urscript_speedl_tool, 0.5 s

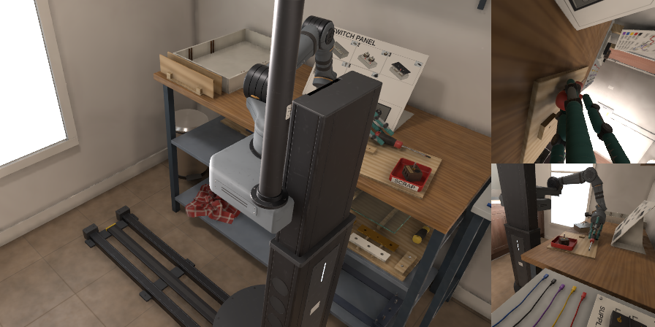R 535 844 1313, 73 47 -49, 68 -43 59, 37. Base. Camera 1745, 3 60 80, 100 -5 0

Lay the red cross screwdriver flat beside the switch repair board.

speedl(in_tool([0.008, -0.005, 0.005, 0.00, 0.00, 0.00]), a=5)
rq_move(152)
set_base([0.000, 0.000, 0.000])
